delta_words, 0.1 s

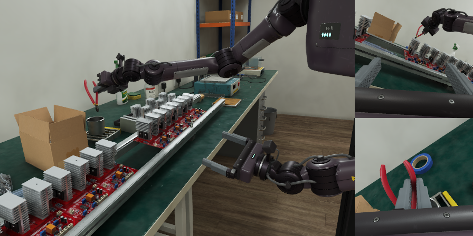R -330 224 1100, -78 42 46, 61 39 69, 8. L 101 331 727, -83 -17 53, 56 -34 76, 110. Camera 428, -1 31 95, 100 4 0

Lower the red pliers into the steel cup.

R left 14 down 7 away 19 tipaway 4 tipleft 3 close 8 L right 0
